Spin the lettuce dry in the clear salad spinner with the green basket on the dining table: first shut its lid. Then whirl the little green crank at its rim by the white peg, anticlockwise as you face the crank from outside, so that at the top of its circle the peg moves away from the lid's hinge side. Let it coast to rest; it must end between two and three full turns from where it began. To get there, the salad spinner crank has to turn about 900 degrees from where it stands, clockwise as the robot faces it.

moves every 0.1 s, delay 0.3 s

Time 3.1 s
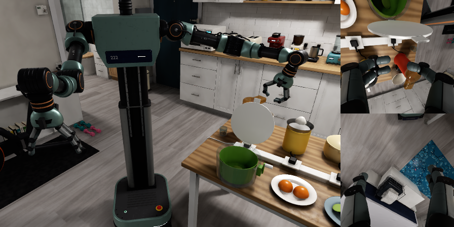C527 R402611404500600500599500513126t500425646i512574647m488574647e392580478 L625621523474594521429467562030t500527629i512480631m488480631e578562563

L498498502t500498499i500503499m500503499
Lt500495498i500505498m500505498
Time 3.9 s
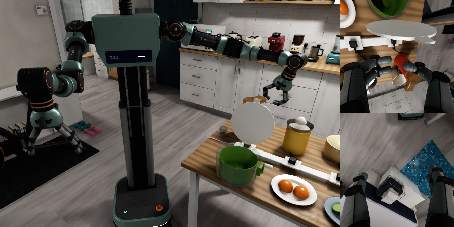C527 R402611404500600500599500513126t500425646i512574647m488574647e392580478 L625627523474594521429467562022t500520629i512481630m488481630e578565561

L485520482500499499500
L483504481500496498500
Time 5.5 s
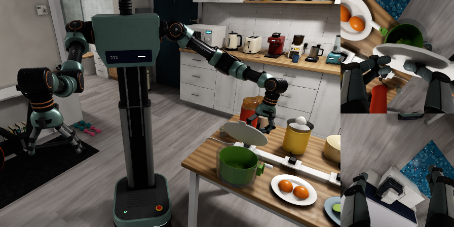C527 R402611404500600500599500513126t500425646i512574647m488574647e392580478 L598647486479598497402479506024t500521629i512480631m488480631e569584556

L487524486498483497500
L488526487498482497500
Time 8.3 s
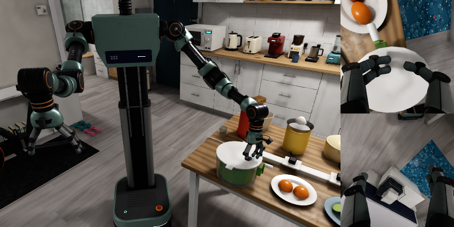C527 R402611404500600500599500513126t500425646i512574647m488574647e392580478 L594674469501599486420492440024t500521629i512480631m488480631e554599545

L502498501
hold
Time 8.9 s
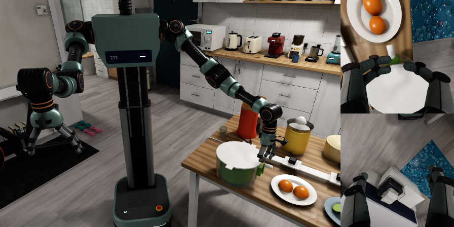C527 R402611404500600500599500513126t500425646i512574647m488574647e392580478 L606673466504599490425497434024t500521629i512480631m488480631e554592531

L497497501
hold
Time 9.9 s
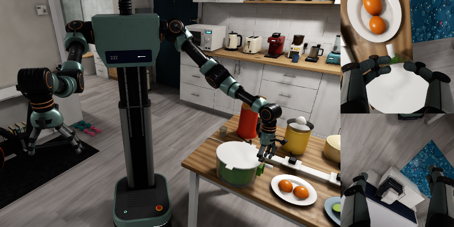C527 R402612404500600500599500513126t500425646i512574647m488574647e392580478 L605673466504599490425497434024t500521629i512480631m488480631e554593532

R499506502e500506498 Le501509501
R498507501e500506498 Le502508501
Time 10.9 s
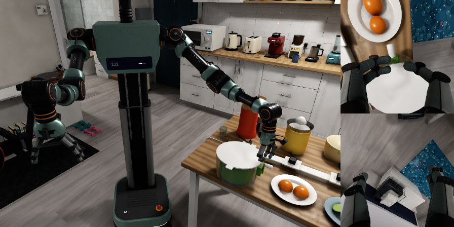C527 R402620404500600500599500513126t500425646i512574647m488574647e392589478 L605673466505599490425497434024t500521629i512480631m488480631e557602537

R498518501e500517499 Le504515501
R498519502e500518499 Le504515500
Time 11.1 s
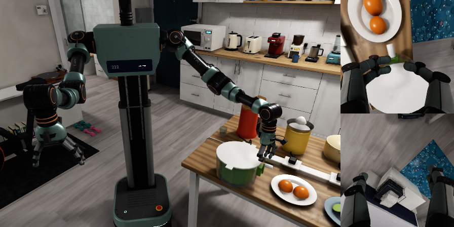C527 R402624404500600500599500513126t500425646i512574647m488574647e392593478 L605673466505599490425497434024t500521629i512480631m488480631e558605538

R499520501e500519499 Le504515500
R499521501e500519499 Le505515500
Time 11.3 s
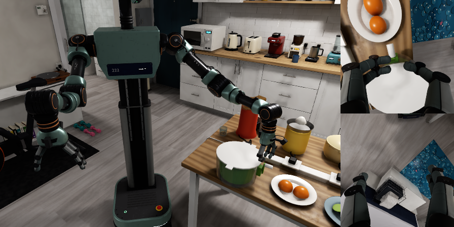C527 R402629404500600500599500513126t500425646i512574647m488574647e392597478 L605673466505599490425497434024t500521629i512480631m488480631e559609539

R499521501e500519499 Le504515499
R499522502e500520500 Le504514499
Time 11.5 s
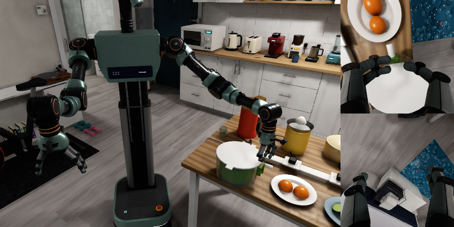C527 R402632404500600500599500513126t500425646i512574647m488574647e392601478 L605673466504599490425497434024t500521629i512480631m488480631e560612540

R498522502e500519500 Le504514498
R498520501e500519499 Le503514498
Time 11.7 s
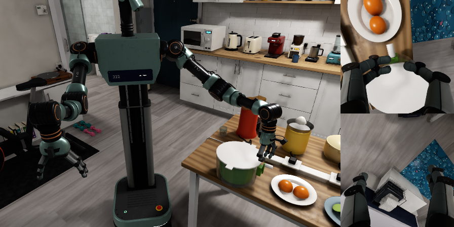C527 R402638404500600500599500513126t500425646i512574647m488574647e392606478 L605673466505599490425497434024t500521629i512480631m488480631e561615541

R499519501e500518499 L499498501e503514497
R499520501e500518499 Le503514497
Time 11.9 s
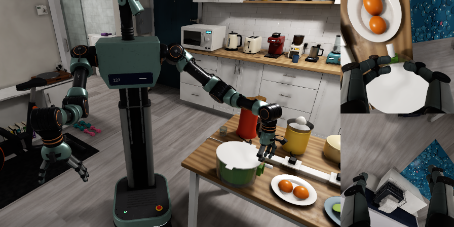C527 R402643404500600500599500513126t500425646i512574647m488574647e392610479 L605673466505599490425497434024t500521629i512480631m488480631e562618541

R499519501e500518499 Le503514497
R499518501e500518499 Le503514496
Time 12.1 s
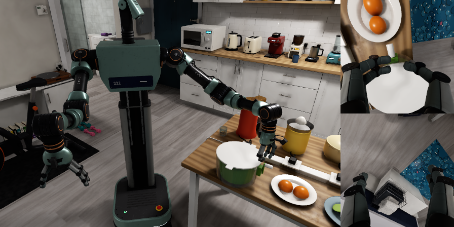C527 R402648404500600500599500513126t500425646i512574647m488574647e392615479 L605673466504599490425497434024t500521629i512480631m488480631e564621542

R499519502e500519499 Le503514496
R499520502e500520499 Le502514495
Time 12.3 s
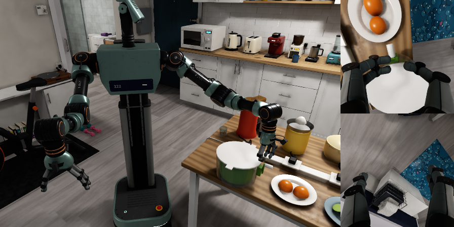C527 R402653404500600500599500513126t500425646i512574647m488574647e392620479 L605672466505599490425497434024t500521629i512480631m488480631e565624542

R499519501e500519499 Le502514495
R499520501e500519499 Le502514495
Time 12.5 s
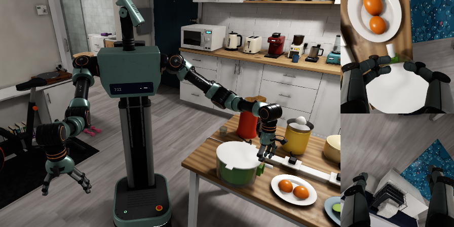C527 R402657404500600500599500513126t500425646i512574647m488574647e392624479 L605672466504599490425497434024t500521629i512480631m488480631e565627542

R499520501e500519499 Le502514494
R499519501e500518499 Le501514494
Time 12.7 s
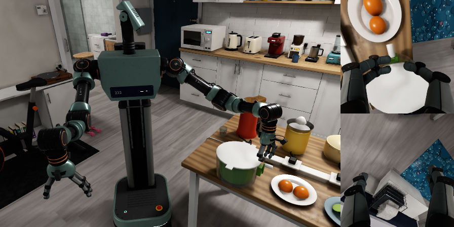C527 R402660404500600500599500513126t500425646i512574647m488574647e392628479 L605672466504599490425497434024t500521629i512480631m488480631e566630541

R499518501e500518499 Le501515493
R499517501e500518499 Le501515493
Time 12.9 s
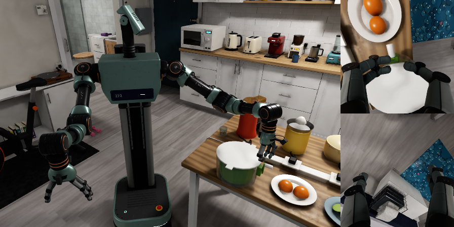C527 R402665404500600500599500513126t500425646i512574647m488574647e392633479 L605672466504599490425497434024t500521629i512480631m488480631e567634541

R499516501e500518498 Le500515492
R499515501e500516498 Le500514492
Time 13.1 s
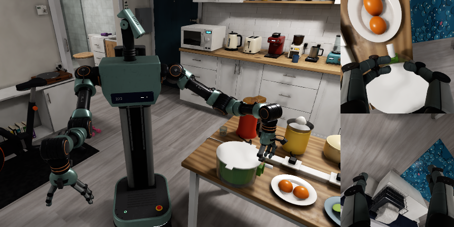C527 R402669404500600500599500513126t500425646i512574647m488574647e392637479 L605672466505599490425497434024t500521629i512480631m488480631e568636540

R499514501e500515499 Le500512493
R499512501e500512499 Le499509494
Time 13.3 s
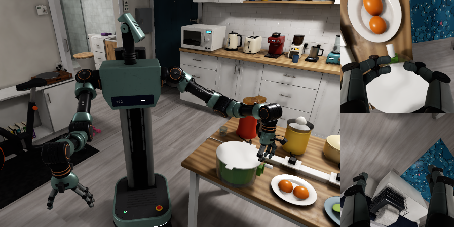C527 R402673404500600500599500513126t500425646i512574647m488574647e392642479 L605672466504599490425497434024t500521629i512480631m488480631e568640539

R499511501e500510500 L499499501e499508494
R499510501e500509500 Le499507494
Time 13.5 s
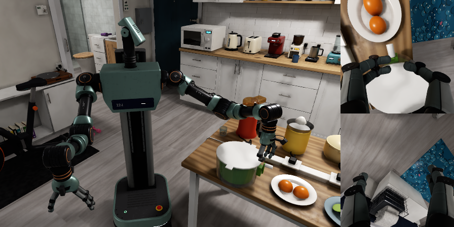C527 R402678404500600500599500513126t500425646i512574647m488574647e392646478 L605672466504599490425497434024t500521629i512480631m488480631e569643538

R499510502e500508500 Le499507494
R499508501e500507499 Le499506495
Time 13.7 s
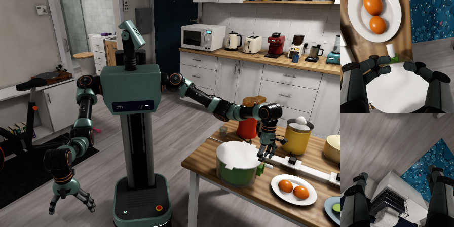C527 R402681404500600500599500513126t500425646i512574647m488574647e392649478 L605672466504599490425497434024t500521629i512480631m488480631e569645537

R499506501e500505499
R499504501e500503499
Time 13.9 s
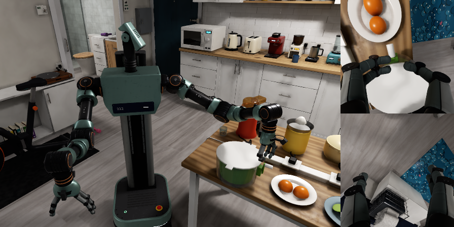C527 R402683404500600500599500513126t500425646i512574647m488574647e392651478 L605672466504599490425497434024t500521629i512480631m488480631e569646537

R499502501
L498500502
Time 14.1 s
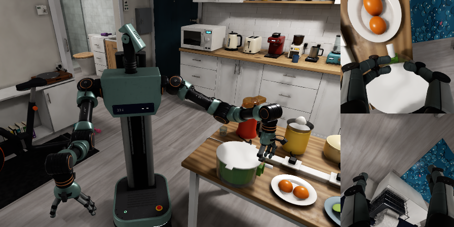C527 R402685404500600500599500513126t500425646i512574647m488574647e392653478 L605672466504599490425497434024t500521629i512480631m488480631e569647536

hold
hold
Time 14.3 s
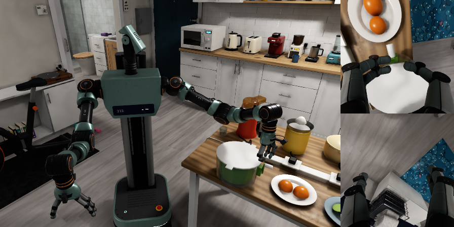C527 R402686404500600500599500513126t500425646i512574647m488574647e392654478 L605672466504599490425497434024t500521629i512480631m488480631e569648536

hold
L511502497501497499500
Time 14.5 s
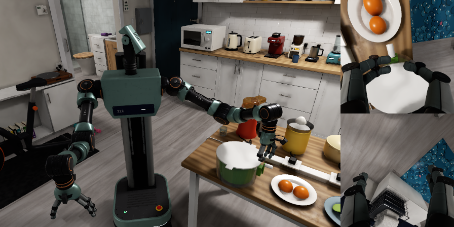C527 R402686404500600500599500513126t500425646i512574647m488574647e392654478 L605672466504599490425497434024t500521629i512480631m488480631e569648536

L521506494503495499500
R499500501 L519509494504494499500
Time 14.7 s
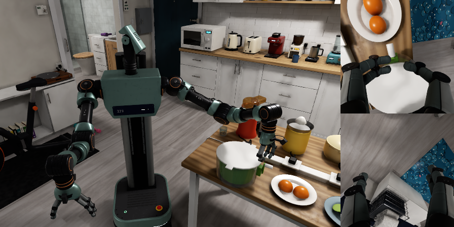C527 R402686404500600500599500513126t500425646i512574647m488574647e392654478 L605673466504599490425497434024t500521629i512480631m488480631e569648536

L511509496503494498500
L505505499502497498500
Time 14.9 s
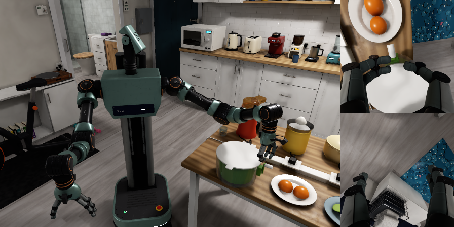C527 R402686404500600500599500513126t500425646i512574647m488574647e392654478 L606673466505599490425497434024t500521629i512480631m488480631e568648534

hold
hold
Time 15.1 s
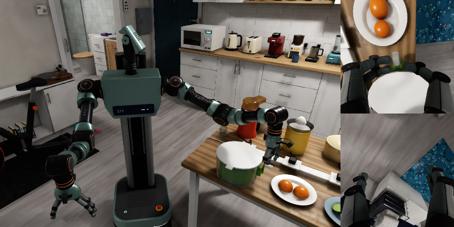C527 R402686404500600500599500513126t500425646i512574647m488574647e392654478 L612675464505600494429500429024t500521629i512480631m488480631e566646529

hold
L499512501500499499500
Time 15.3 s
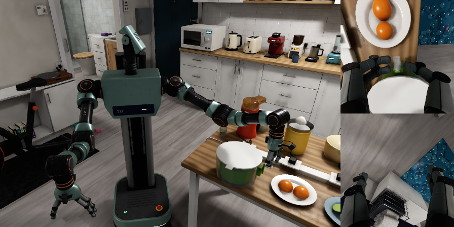C527 R402686404500600500599500513126t500425646i512574647m488574647e392654478 L613677464507600496431502428024t500521629i512480631m488480631e565646527

L498523501
L496517499
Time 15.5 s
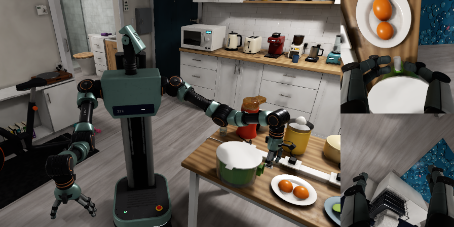C527 R402686404500600500599500513126t500425646i512574647m488574647e392654478 L613677464507600496431502428024t500521629i512480631m488480631e565646527

L495503496499500500500
L494498495
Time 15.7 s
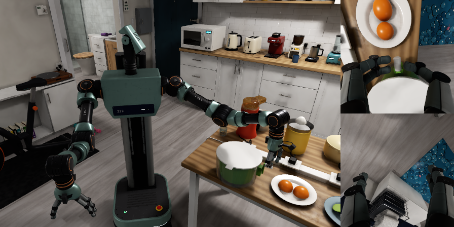C527 R402686404500600500599500513126t500425646i512574647m488574647e392654478 L614677464507600496431502428024t500521629i512480631m488480631e565647527

L494499495
L493500493
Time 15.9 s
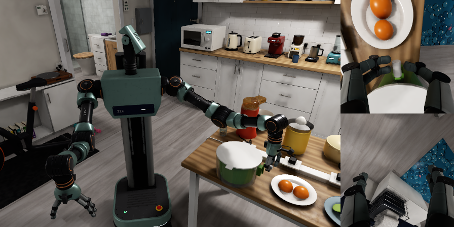C527 R402686404500600500599500513126t500425646i512574647m488574647e392654478 L613684463508600496432503427024t500521629i512480631m488480631e565649528

L492500491
L491502490
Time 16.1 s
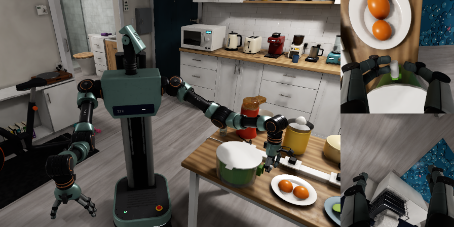C527 R402686404500600500599500513126t500425646i512574647m488574647e392654478 L613683462508600496432502427024t500521629i512480631m488480631e564649527

L491504489m500502500
L490506489
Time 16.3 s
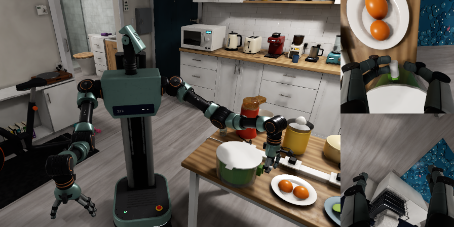C527 R402686404500600500599500513126t500425646i512574647m488574647e392654478 L611684461508600496432502427025t500521629i512480631m488479631e563649526

L490509489
L491512490
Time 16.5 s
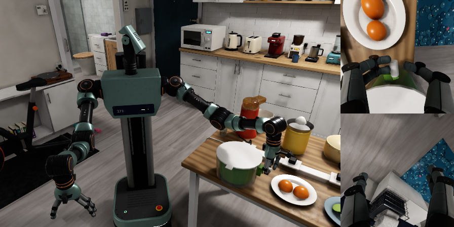C527 R402686404500600500599500513126t500425646i512574647m488574647e392654478 L609684458508600496432502427024t500521629i512480631m488479631e562649524

L494515493
L502516506m500501499
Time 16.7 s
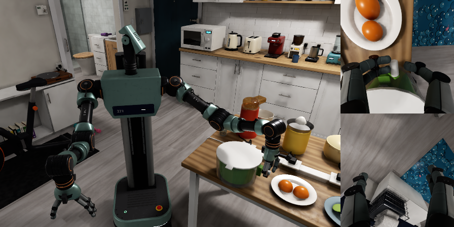C527 R402686404500600500599500513126t500425646i512574647m488574647e392654478 L608685456508600496432502427024t500521629i512480631m488480631e560650522

L510517518
L511518518m500499500
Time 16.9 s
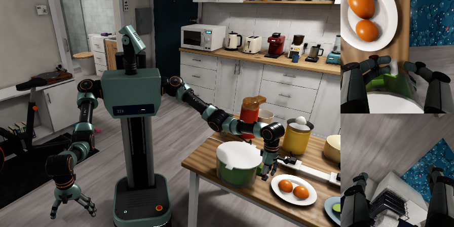C527 R402686404500600500599500513126t500425646i512574647m488574647e392654478 L606689453508600496432502427024t500521629i512480631m488480631e559650520

L506519510
L504520508
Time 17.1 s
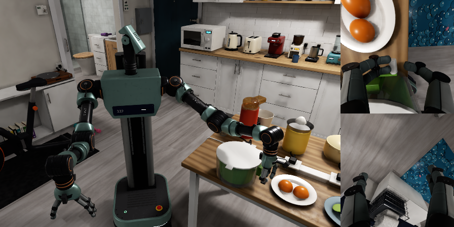C527 R402686404500600500599500513126t500425646i512574647m488574647e392654478 L605691452508600496432502427024t500521629i512480631m488481631e559652521

L505518510
L507515514
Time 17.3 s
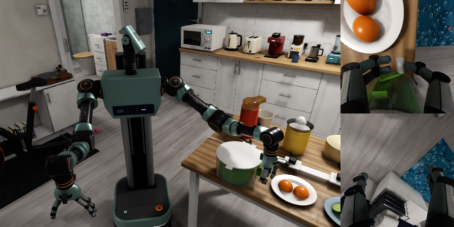C527 R402686404500600500599500513126t500425646i512574647m488574647e392654478 L609697457508600495432502427024t500521629i512480631m488481630e560653525

L509512517
L511508518
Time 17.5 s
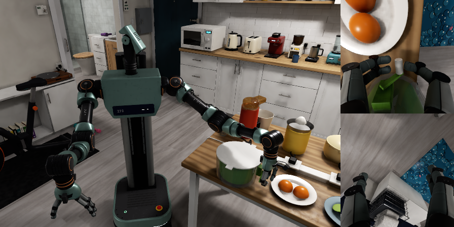C527 R402686404500600500599500513126t500425646i512574647m488574647e392654478 L610701459508600496431502427024t500521629i512480631m488480631e560655526

L511505519
L511500518
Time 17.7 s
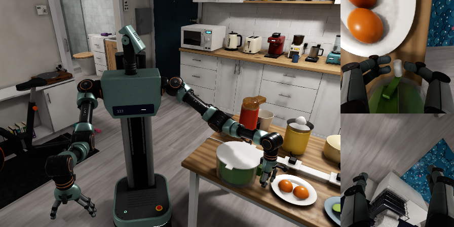C527 R402687404500600500599500513126t500425646i512574647m488574647e392654478 L612705461508600496432502427024t500521629i512480631m488480631e561656529

L511495518t500499500
R499499501 L511491517
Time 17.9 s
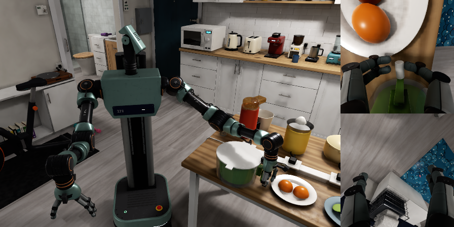C527 R402686404500600500599500513126t500425646i512574647m488574647e392654478 L614707465508600495432502427025t500522629i512480631m488480631e563656532

L509488516
L508484515
